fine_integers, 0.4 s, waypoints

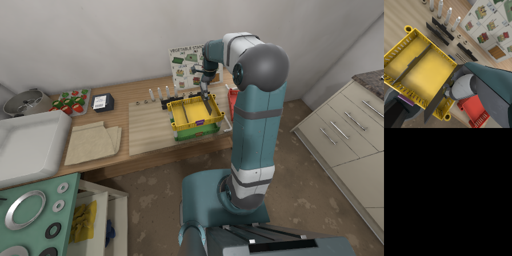R 517 60 242, -65 -9 -75, 75 11 -66, 0, tips 20 54 115, 21 42 64, 5 42 113. Base. Head -4 58. Camera 10 169 766, 53 -3 -84, -6 -100 0
51689,5996,24217,-16800,-19527,7288,0,1963,5422,11522,2101,4205,6392,499,4229,11283,0,0,0,-636,10059

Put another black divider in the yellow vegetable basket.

51656,5823,23978,-16790,-19570,7295,0,1013,5586,11386,2056,4125,6447,501,4125,11177,-11,0,1,-636,10059
